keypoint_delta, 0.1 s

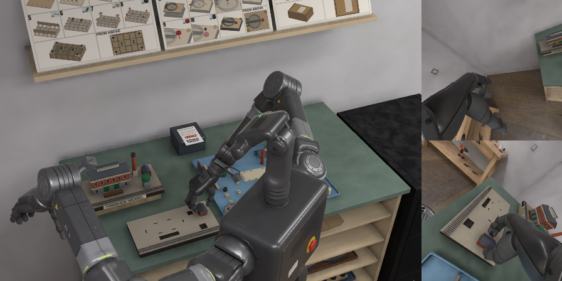R -17 1401 1468, -2 100 0, -90 -2 -44, 38, tips 15 20 124, 24 73 125, 6 73 126, -9 40 64, -21 38 59. L -374 953 932, 0 100 0, 83 0 -56, 96, tips 15 12 123, 21 -106 124, 4 -106 125, -13 -107 122, -28 -104 102. Base. Camera 1454, 1 60 80, 100 -1 0

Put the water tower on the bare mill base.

R505470514507500499495500503t500500500i500500500m500500500r500500501l500500500 L500500500 B500500500
